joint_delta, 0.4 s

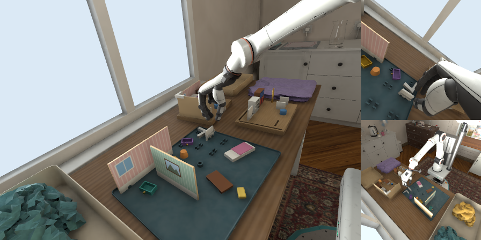R joints 12 6 114 3 28 -23, 636 -81 107, -1 -1 -100, 100 -6 -1, 18, tips 21 47 177, 34 86 178, 9 86 178, -14 57 94, -31 56 84. Torso joints 357. Base. Camera 267 529 486, 60 -65 -47, -78 -61 -14

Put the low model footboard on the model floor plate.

R472515499474478560499i500500500m500500500r500500499l500500500 B500500500
